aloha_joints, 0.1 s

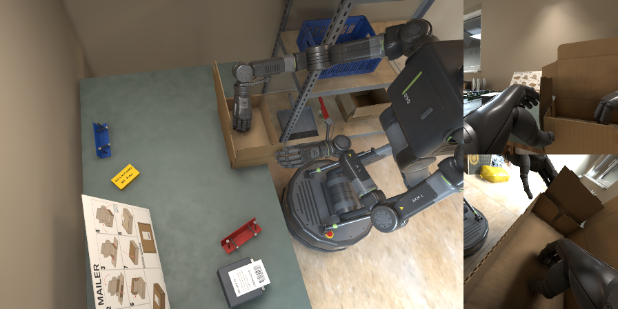R joints 52 20 -34 44 75 -83 -86, 555 -199 817, 1 0 -100, 2 100 0, 39, tips 15 21 124, 21 76 125, 4 74 125, -13 75 122, -28 77 109. L joints 25 15 -77 99 -62 -82 126, 448 -13 887, 82 -28 -51, -57 -53 -63, 67, tips 15 -6 125, 21 -89 125, 4 -87 125, -13 -86 122, -27 -88 109. Torso joints 342. Base. Camera 820 513 1960, -15 -44 -88, -98 15 9
[0.428, 0.259, -1.348, 1.723, -1.082, -1.429, 2.203, 0.70, 0.015, -0.006, 0.125, 0.021, -0.089, 0.125, 0.004, -0.087, 0.125, -0.013, -0.086, 0.122, -0.027, -0.088, 0.109, 0.910, 0.354, -0.585, 0.771, 1.307, -1.450, -1.498, 0.41, 0.015, 0.021, 0.124, 0.021, 0.076, 0.125, 0.004, 0.074, 0.125, -0.013, 0.075, 0.122, -0.028, 0.077, 0.109, 0.342, 0.000, 0.000, 0.000]

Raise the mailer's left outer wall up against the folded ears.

[0.457, 0.230, -1.380, 1.638, -1.165, -1.424, 2.200, 0.53, 0.016, -0.023, 0.125, 0.021, -0.083, 0.126, 0.004, -0.086, 0.125, -0.013, -0.088, 0.122, -0.027, -0.090, 0.108, 0.903, 0.350, -0.588, 0.750, 1.305, -1.440, -1.516, 0.38, 0.015, 0.023, 0.124, 0.021, 0.074, 0.125, 0.004, 0.074, 0.125, -0.013, 0.075, 0.122, -0.028, 0.077, 0.109, 0.341, 0.000, 0.000, 0.000]
